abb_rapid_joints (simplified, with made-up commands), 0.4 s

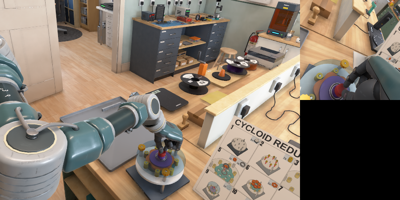R joints 105 102 -118 116 -126 52 -133, 425 -458 144, 0 0 -100, 94 -33 0, 0, tips 16 38 124, 21 56 125, 7 44 75, -10 40 66, -22 39 59. Torso joints 772. Base. Camera -46 -775 659, 65 56 -51, 70 -70 12
MoveAbsJ [105.4,101.6,-117.9,116.4,-125.5,51.8,-132.8], v10, fine, tool0;
g_MoveTo 0.0;
Set_thumb [16.3,37.7,124.3];
Set_index [20.6,55.8,125.5];
Set_middle [6.6,43.5,74.5];
Set_ring [-9.7,40.2,65.6];
Set_little [-21.5,39.4,59.4];
Set_torso [771.8];
Set_base [0.0,0.0,0.0];

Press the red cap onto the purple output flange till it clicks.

MoveAbsJ [104.3,101.2,-119.4,115.7,-127.2,49.4,-131.3], v20, fine, tool0;
g_MoveTo 0.2;
Set_thumb [15.2,38.7,124.5];
Set_index [21.6,55.3,125.3];
Set_middle [6.6,43.5,74.6];
Set_ring [-9.8,40.2,65.7];
Set_little [-20.9,39.7,58.5];
Set_base [0.0,-0.1,0.0];
